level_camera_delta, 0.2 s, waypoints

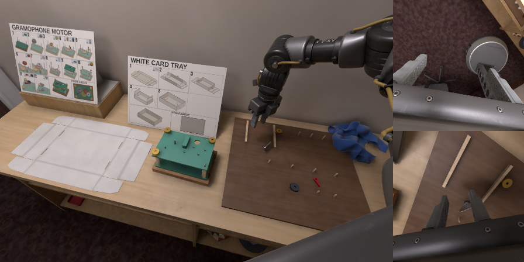R 246 538 527, 0 100 -1, 88 0 48, 37. L -510 337 23, 0 100 0, 96 0 29, 110. Base. Head -17 48. Camera 649, 0 75 67, 100 0 0

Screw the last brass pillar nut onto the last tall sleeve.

R548514512501463500500 L500500499 B500500500 E496501
